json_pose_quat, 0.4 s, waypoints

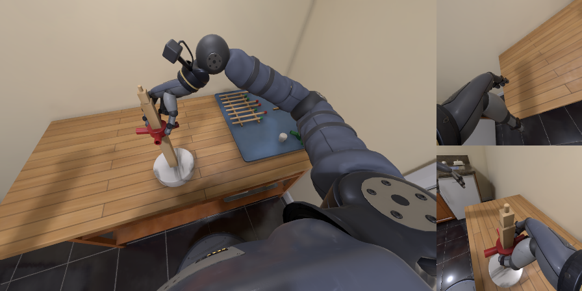R 449 -6 228, -33 45 -83, 80 60 0, 50, tips 17 15 124, 21 81 125, 3 81 125, -10 40 66, -21 39 60. L 380 420 234, 0 0 -100, -100 0 0, 96, tips 15 12 123, 21 -106 124, 4 -106 125, -13 -107 122, -28 -104 102. Base. Camera 119 -31 506, 56 -26 -78, -42 -91 0
{"right": {"position": [0.449, -0.006, 0.228], "rotation": [0.260, -0.427, -0.856, -0.131], "gripper": 0.050, "thumb": [0.017, 0.015, 0.124], "index": [0.021, 0.081, 0.125], "middle": [0.003, 0.081, 0.125], "ring": [-0.010, 0.040, 0.066], "little": [-0.021, 0.039, 0.060]}, "left": {"position": [0.380, 0.420, 0.234], "rotation": [0.000, 0.707, -0.707, 0.000], "gripper": 0.096, "thumb": [0.015, 0.012, 0.123], "index": [0.021, -0.106, 0.124], "middle": [0.004, -0.106, 0.125], "ring": [-0.013, -0.107, 0.122], "little": [-0.028, -0.104, 0.102]}, "base": [0.000, 0.000, 0.000]}

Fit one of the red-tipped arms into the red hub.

{"right": {"position": [0.467, -0.029, 0.270], "rotation": [0.260, -0.426, -0.856, -0.132], "gripper": 0.066, "thumb": [0.016, 0.006, 0.124], "index": [0.024, 0.087, 0.125], "middle": [0.006, 0.088, 0.125]}, "left": {"position": [0.380, 0.419, 0.234]}}
